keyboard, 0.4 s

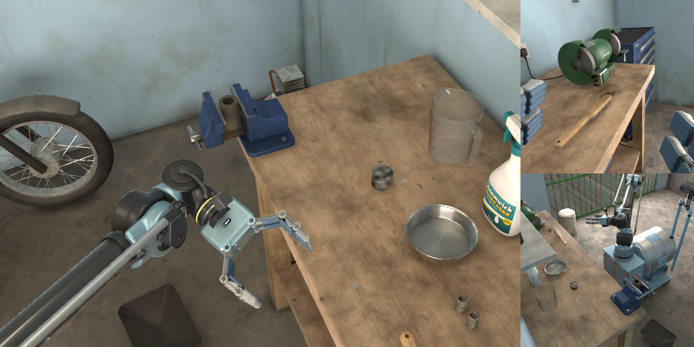R -36 882 641, 71 18 -68, -70 33 -63, 120. Camera 1120, -6 71 71, 100 9 0

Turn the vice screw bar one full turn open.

> a44 f10 w84 i4 q10 j18
